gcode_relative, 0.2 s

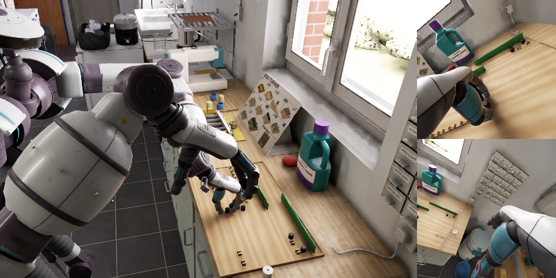R 621 -423 479, 0 0 -100, 100 0 0, 119, tips 21 -14 152, 30 130 154, 6 130 155. L 707 -7 32, 0 -1 -100, -96 -29 0, 29, tips 21 -33 153, 30 -83 154, 6 -82 154. Base. Camera 587 -962 922, 4 85 -52, 100 -4 1

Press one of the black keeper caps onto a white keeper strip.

T2 G91 G1 X0.3 Y0.2 Z-3.8 A0.0 B0.0 C0.0 S29.1
